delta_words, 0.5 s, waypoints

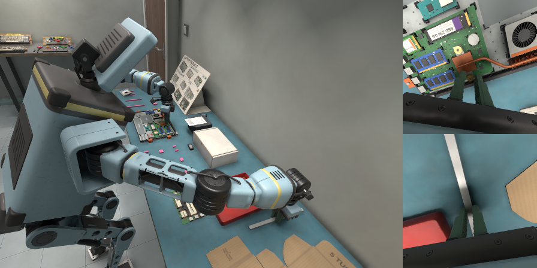R 359 695 452, 0 100 0, 36 0 -93, 12. L -152 675 1066, -1 100 0, 15 0 99, 19. Base. Camera 713, 5 58 81, 100 -9 0

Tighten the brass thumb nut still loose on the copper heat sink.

R left 30 up 47 away 20 ccw 7 close 12 L left 5 up 29 away 5 ccw 17 B500500500
